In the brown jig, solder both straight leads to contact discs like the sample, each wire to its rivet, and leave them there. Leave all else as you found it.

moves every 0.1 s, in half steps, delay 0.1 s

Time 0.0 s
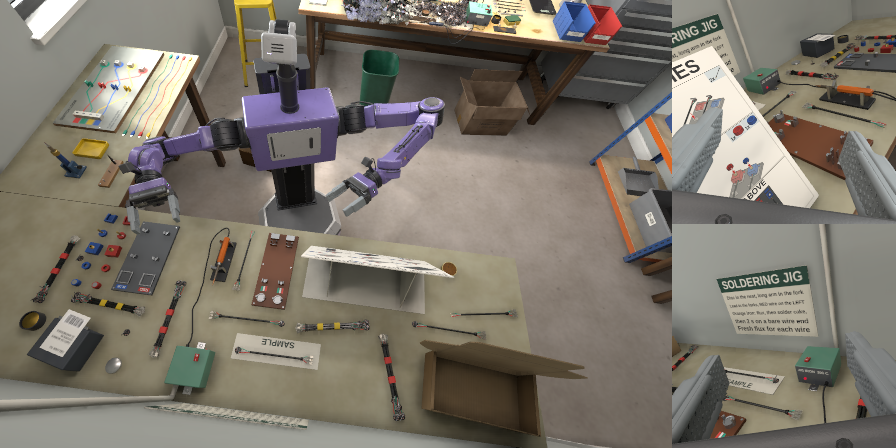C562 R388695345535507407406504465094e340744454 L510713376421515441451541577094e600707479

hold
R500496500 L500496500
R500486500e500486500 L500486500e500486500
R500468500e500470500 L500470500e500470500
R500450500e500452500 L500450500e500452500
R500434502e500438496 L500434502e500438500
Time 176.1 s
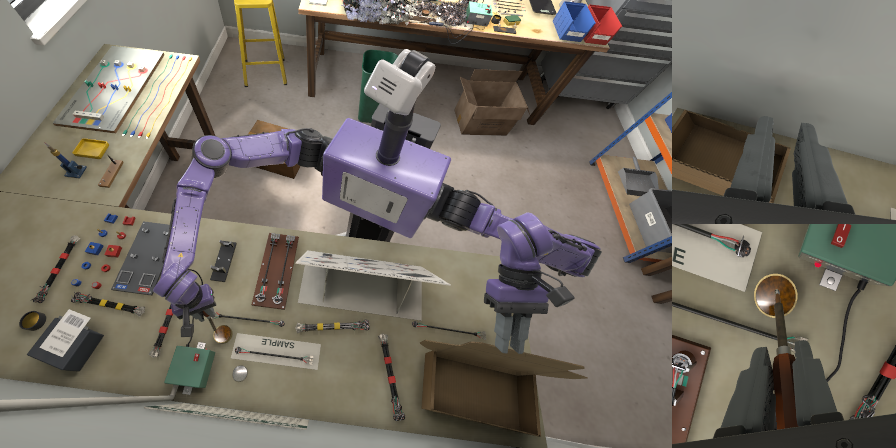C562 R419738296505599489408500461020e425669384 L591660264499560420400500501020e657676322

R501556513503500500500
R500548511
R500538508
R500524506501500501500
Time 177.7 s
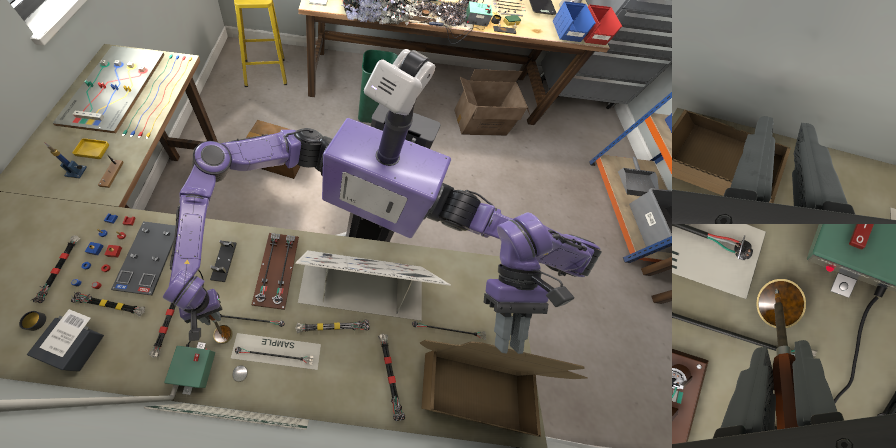C562 R422744292506599487408500461020e425672381 L591660265499560420400500501020e657676322

R561514404478500491500
R559520405478500491500
R549524423480500494500
R536528442485500495500
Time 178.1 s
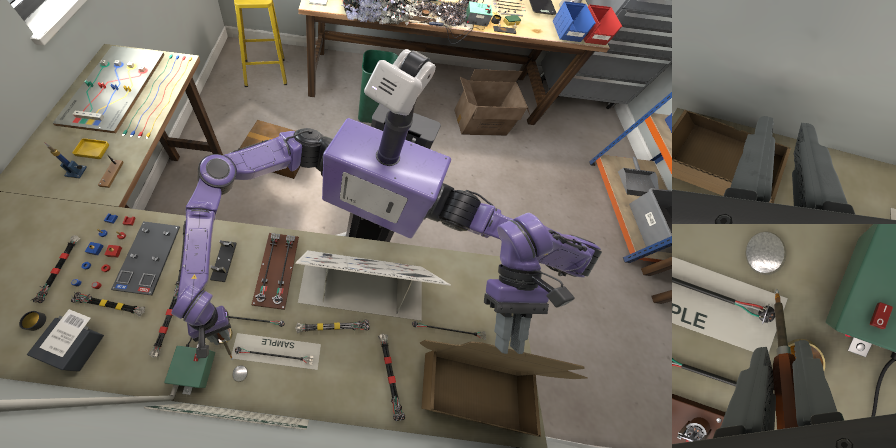C562 R431747278511597477408501461020e429677373 L591660264499560420400500501020e657676322

R523530463489500497500
R514528479
R505520490
hold
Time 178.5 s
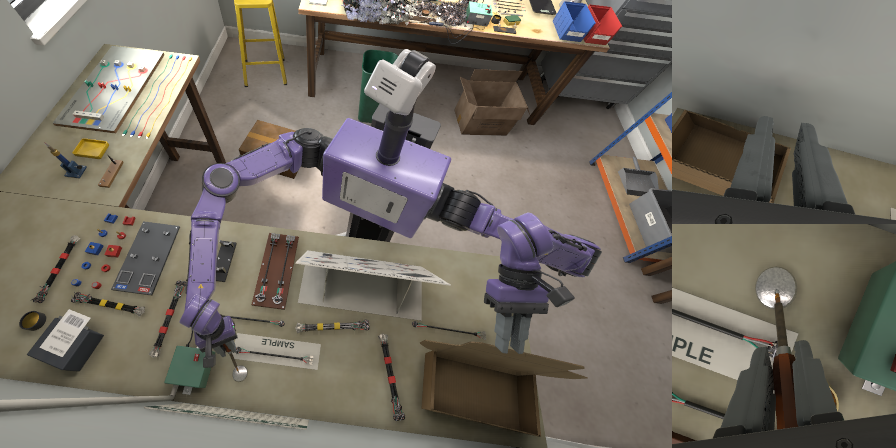C562 R434751273512595472408500461020e430680371 L591660264499560420400500501020e657676322

hold
hold
hold
R500504500
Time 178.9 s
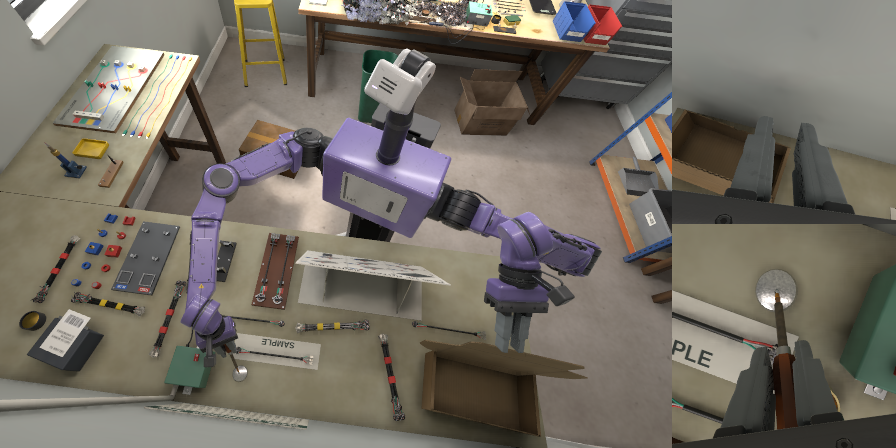C562 R434751273512595471408500461020e430681371 L591660265499560420400500501020e657676322

hold
hold
hold
hold
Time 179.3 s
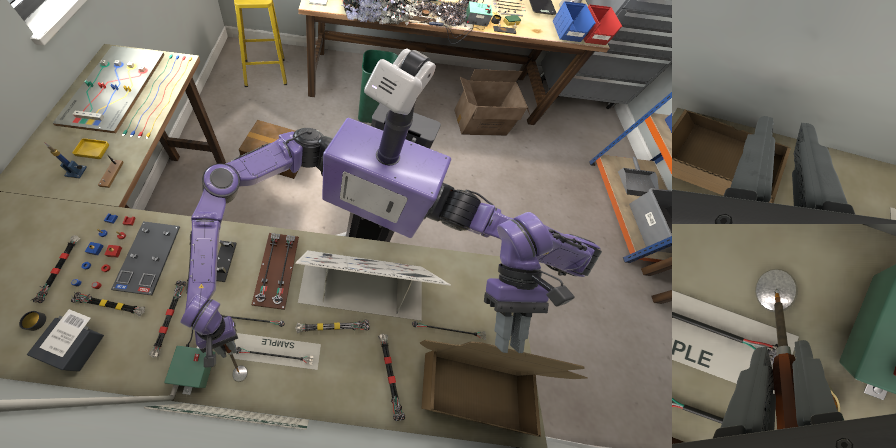C562 R434751273512595471408500461020e430681371 L591660265499560420400500501020e657676322

hold
hold
hold
R500488503
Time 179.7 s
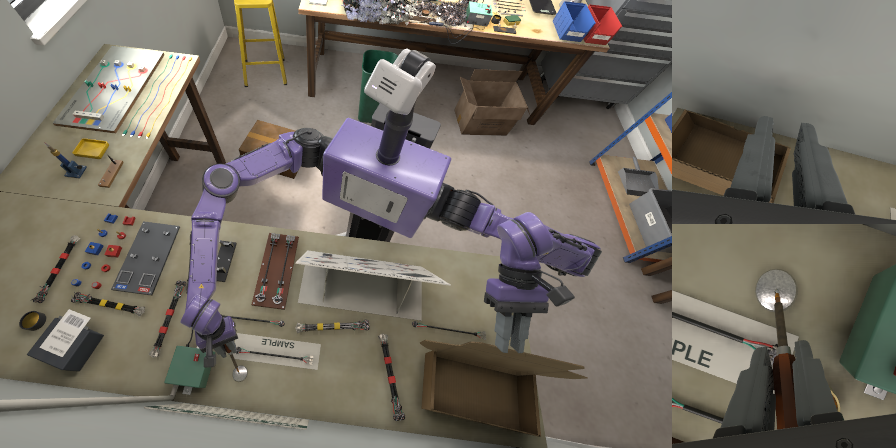C562 R434751273512595471408500461020e430681371 L591660265499560420400500501020e657676322

R501472507504500502500
R507454526508500503500
R513440550514500506500
R522440583521500508500
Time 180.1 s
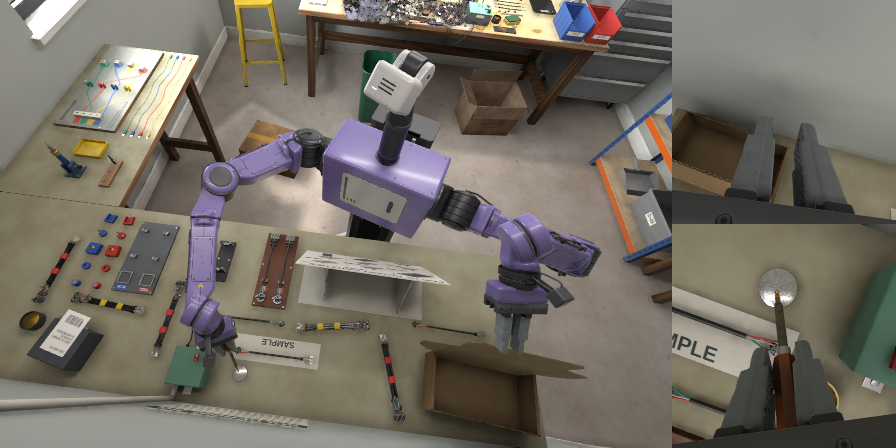C562 R435746276511596474408500461020e430677372 L590660264499561420400500501020e657676322

R528442607526500511500
R533450625531500513500
R534456632531500513500
R532470636525500510500
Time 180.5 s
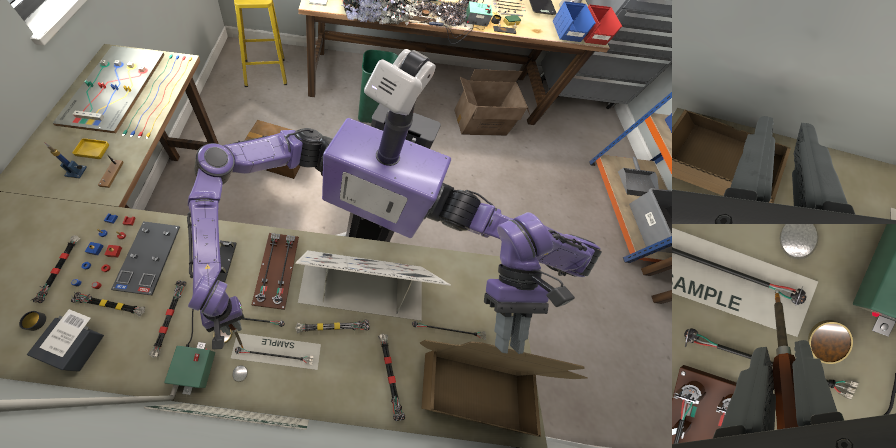C562 R439738292505599487408499461020e427667381 L591660264499560420400500501020e657676322

R530484636520500506500
R528496634
R526506631
R522512624
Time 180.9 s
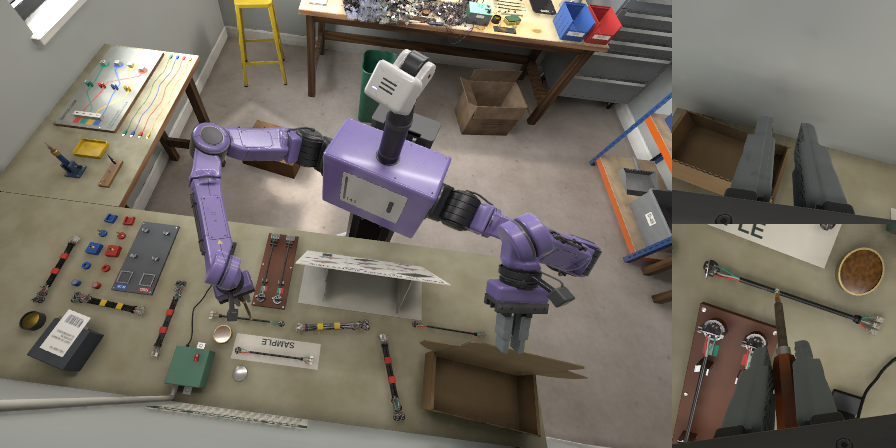C562 R443736312502600494408500461020e423664394 L591660264499561420400500501020e657676322

R519516615
R514522593503500500500
R511526566
R507530537
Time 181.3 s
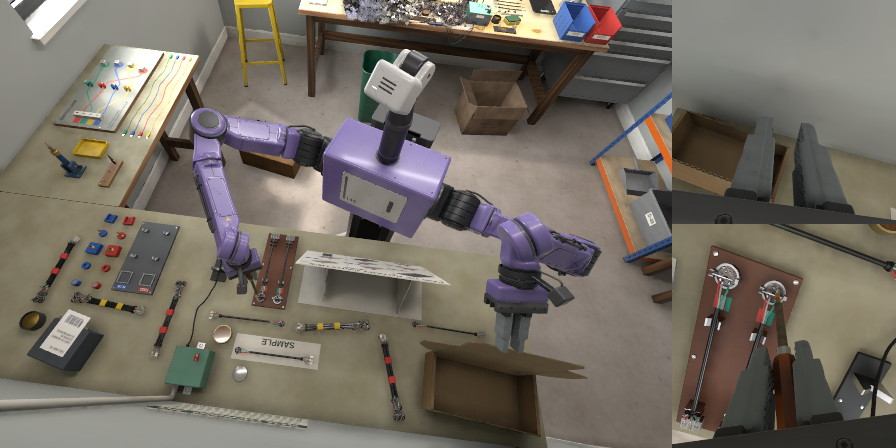C562 R445739327502600495408500461020e419666407 L591660265499560420400500501020e657676322

R506530516
R504522504
hold
hold
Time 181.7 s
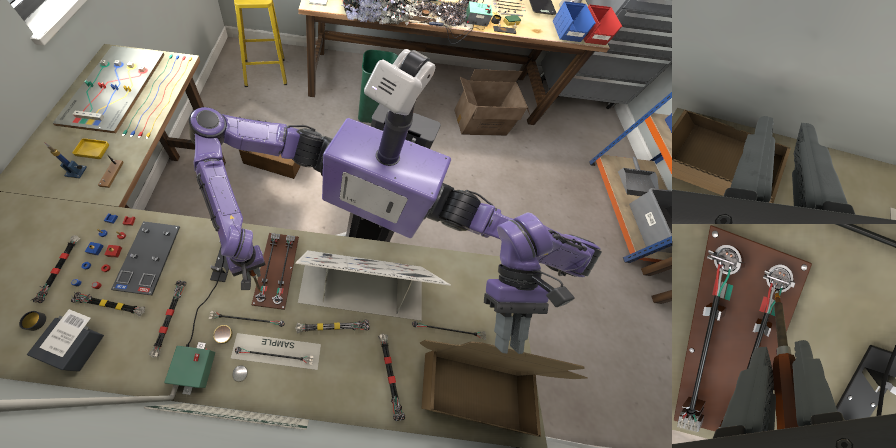C562 R446743329502600496408500461020e418667408 L591660264499561420400500501020e657676322

R500500500
hold
hold
R502502496
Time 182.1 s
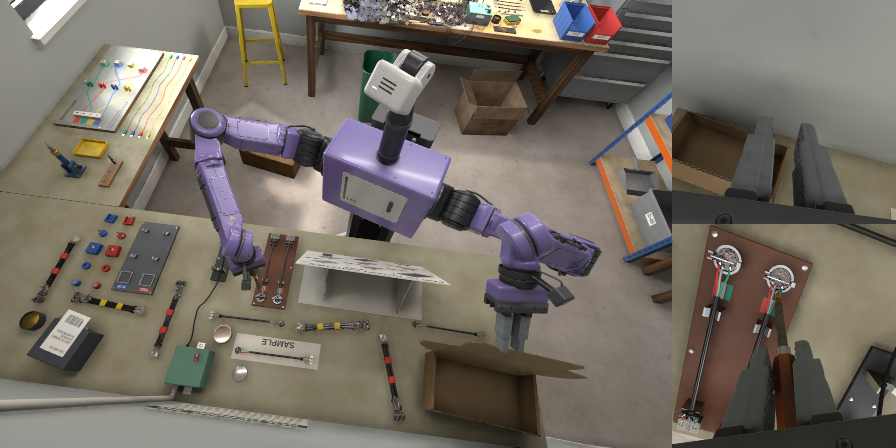C562 R446743329502600496408500461020e418667408 L591660264499560420400500501020e657676322

R503504494
R503506494
R502508496
hold
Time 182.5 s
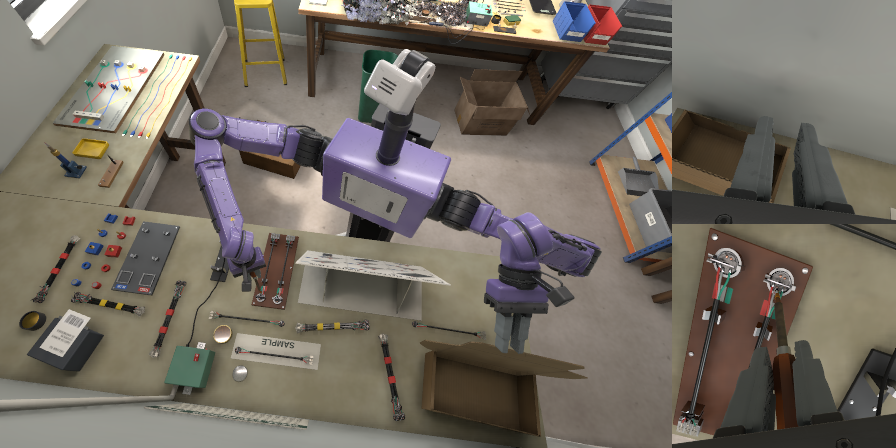C562 R447744328502600496408500461020e418667407 L591660264499560420400500501020e657676322

hold
hold
hold
hold
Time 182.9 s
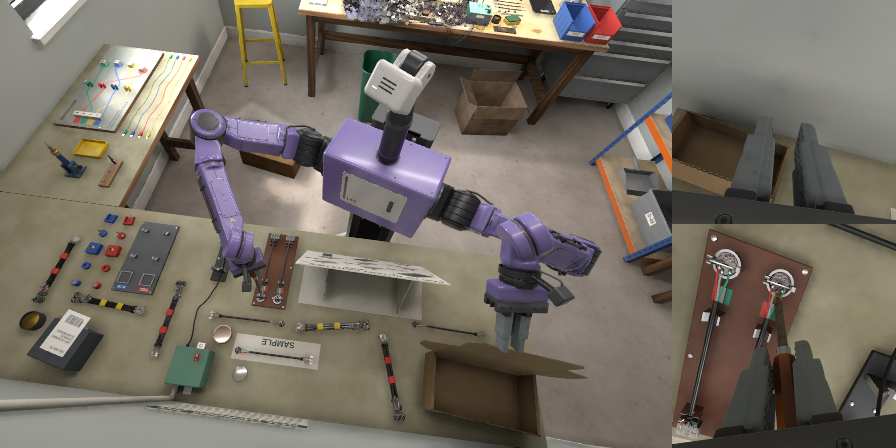C562 R446744328502600495408500461020e418667407 L591660265499560420400500501020e657676322

hold
hold
hold
hold
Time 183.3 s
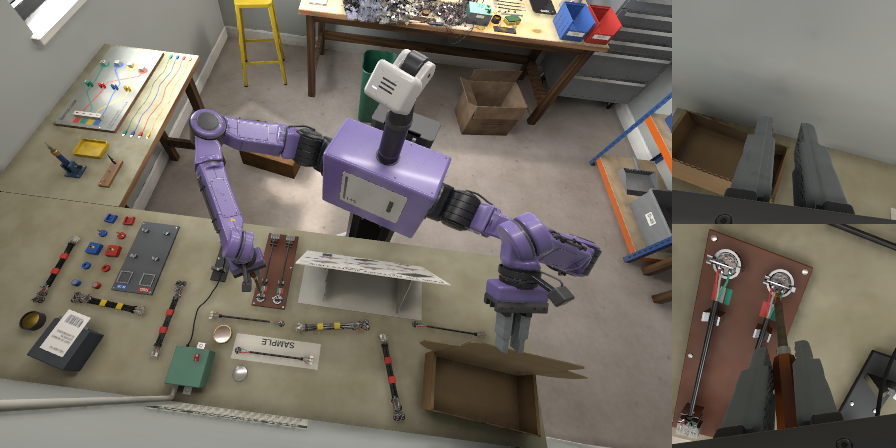C562 R446744328502600495408500461020e418667407 L591660265499560420400500501020e657676322

hold
hold
hold
hold
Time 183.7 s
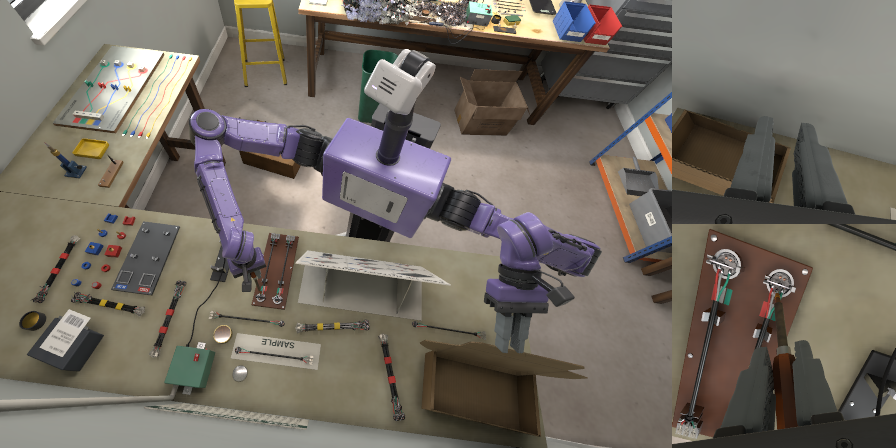C562 R446744328502600495408500461020e418667407 L591660265499560420400500501020e657676322

hold
hold
hold
hold
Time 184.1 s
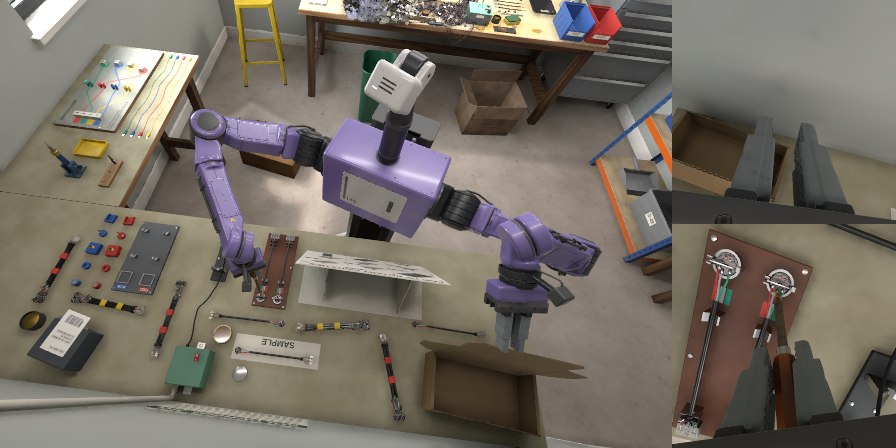C562 R446744328502600495408500461020e418667407 L591660265499560420400500501020e657676322

hold
hold
hold
hold
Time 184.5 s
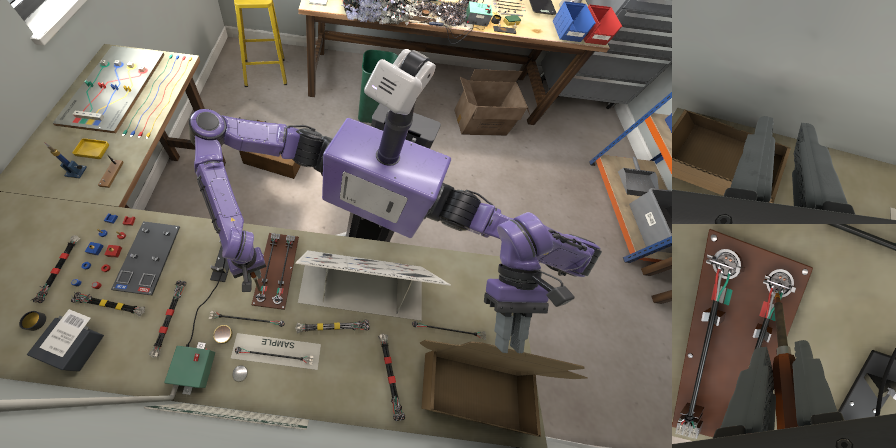C562 R446744328502600495408500461020e418667407 L591660265499560420400500501020e657676322

hold
hold
hold
hold
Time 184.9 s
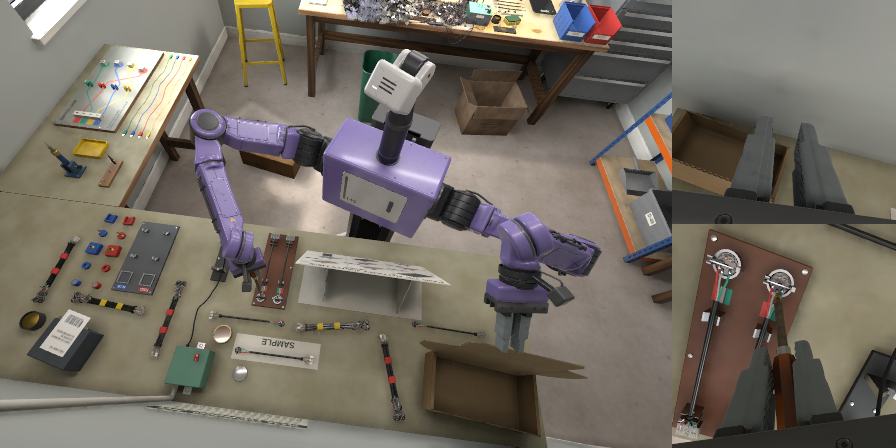C562 R446744328502600495408500461020e418667407 L591660265499560420400500501020e657676322

hold
R500490500
R497478500
R486460488
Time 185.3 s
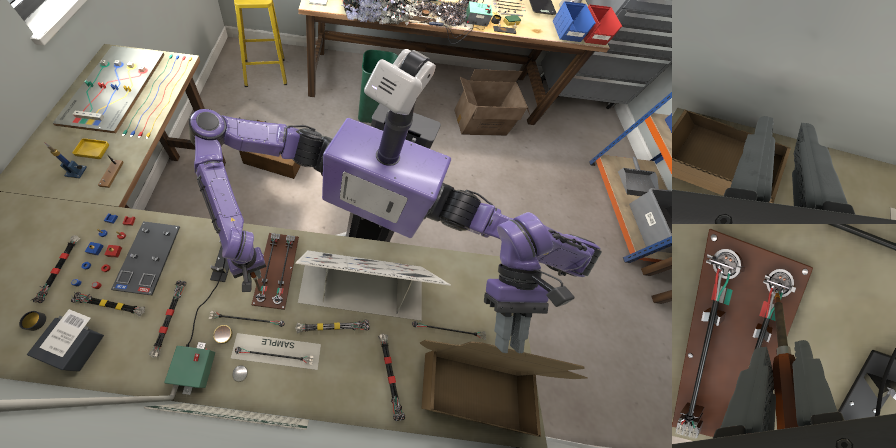C562 R446744328502600496408500461020e419667407 L590660264499560420400500501020e657676322

R471446475499500499500
R450442451496500498500
R431444431494500497500
R413448411492500497500
